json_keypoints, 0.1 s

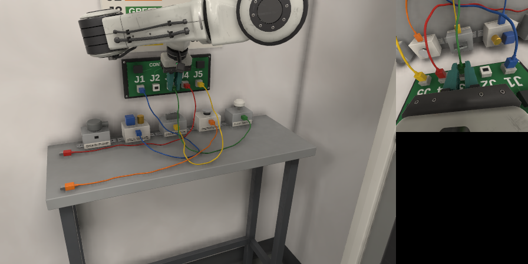R 883 0 1037, 34 -1 -94, 2 100 0, 17. Base. Camera -176 353 1371, 84 -36 -42, -38 -92 2
{"arm": {"points": [843.0, 1.0, 1150.4, 882.9, -18.5, 1037.5, 883.5, 18.5, 1037.3]}, "base": [0.0, 0.0, 0.000]}

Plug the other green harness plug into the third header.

{"arm": {"points": [852.7, 0.5, 1150.8, 893.7, -10.5, 1038.1, 894.0, 9.5, 1038.1]}, "base": [0.1, 0.0, 0.000]}
